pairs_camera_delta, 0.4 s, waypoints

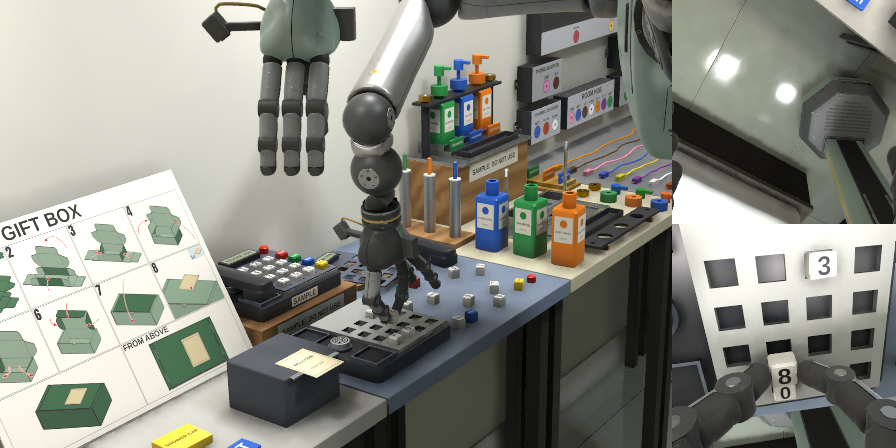R 85 131 1738, 11 90 41, 60 -39 70, 14, tips 0 -17 145, 23 93 136, 0 15 147, -23 94 136. L -30 -85 1129, 4 95 31, 16 -32 93, 126, tips 0 76 145, 23 -74 147, 0 -74 147, -23 -74 147. Base. Camera 743, -3 -95 -31

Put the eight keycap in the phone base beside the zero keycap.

R: position x=+0 y=+15 z=+6 grip=-14 thumb thumb_x=+0 thumb_y=+3 thumb_z=+0 index index_x=+0 index_y=+0 index_z=+0 middle middle_x=+0 middle_y=-5 middle_z=-2 ring ring_x=+0 ring_y=+0 ring_z=+0 | L: position x=+0 y=+0 z=+0 rotation rx=-0.1 ry=+0.0 rz=+0.1 | base forward=+0 left=+0 turn_left=+0.1
